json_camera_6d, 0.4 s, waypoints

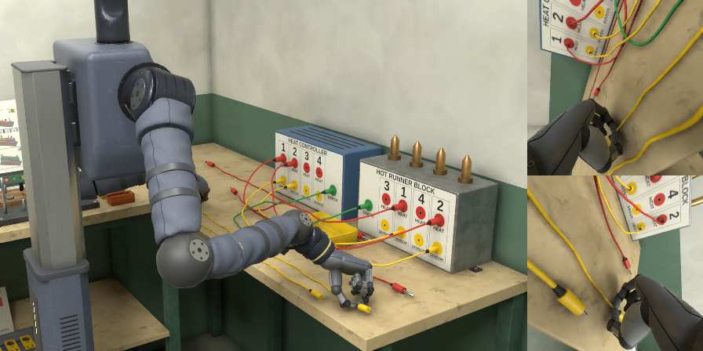R 199 279 1452, 26 95 -18, 86 -15 48, 0, tips 18 38 107, 19 52 108, 7 44 64, -10 41 57, -21 41 52. L -215 93 2070, -29 70 66, -82 17 -54, 0, tips 18 -39 106, 19 -52 108, 7 -44 66, -10 -41 59, -21 -40 53. Base. Camera 1542, 0 -96 -29
{"right": {"position": [0.199, 0.279, 1.452], "rotation": [-0.433, 0.281, 0.856, 0.862, -0.149, 0.485], "gripper": 0.000, "thumb": [0.018, 0.038, 0.107], "index": [0.019, 0.052, 0.108], "middle": [0.007, 0.044, 0.064], "ring": [-0.010, 0.041, 0.057], "little": [-0.021, 0.041, 0.052]}, "left": {"position": [-0.215, 0.093, 2.070], "rotation": [0.493, 0.697, -0.521, -0.821, 0.174, -0.544], "gripper": 0.000, "thumb": [0.018, -0.039, 0.106], "index": [0.019, -0.052, 0.108], "middle": [0.007, -0.044, 0.066], "ring": [-0.010, -0.041, 0.059], "little": [-0.021, -0.040, 0.053]}, "base": [0.000, 0.000, 0.000]}

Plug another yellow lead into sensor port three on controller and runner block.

{"right": {"position": [0.204, 0.250, 1.459], "rotation": [-0.485, 0.290, 0.825, 0.823, -0.166, 0.543], "gripper": 0.000, "thumb": [0.020, 0.054, 0.097], "index": [0.022, 0.037, 0.098], "middle": [0.007, 0.045, 0.063], "ring": [-0.010, 0.041, 0.057], "little": [-0.021, 0.041, 0.052]}, "left": {"position": [-0.200, 0.069, 2.063], "rotation": [0.432, 0.706, -0.561, -0.864, 0.146, -0.482], "gripper": 0.000, "thumb": [0.018, -0.043, 0.104], "index": [0.020, -0.047, 0.105], "middle": [0.007, -0.044, 0.070], "ring": [-0.010, -0.042, 0.061], "little": [-0.021, -0.040, 0.055]}, "base": [-0.001, 0.000, -0.001]}
